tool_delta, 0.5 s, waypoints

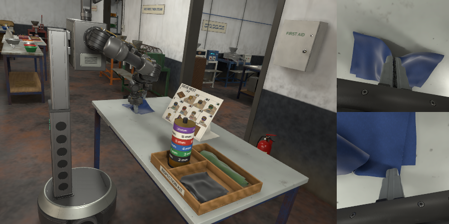R -173 639 1719, 12 98 17, 80 0 -59, 0. L -138 572 1894, -7 99 -8, 74 0 -67, 4. Base. Camera 654, 4 34 94, 99 -12 0

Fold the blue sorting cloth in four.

R505518503502500492500 L501500500500500500496 B500500500
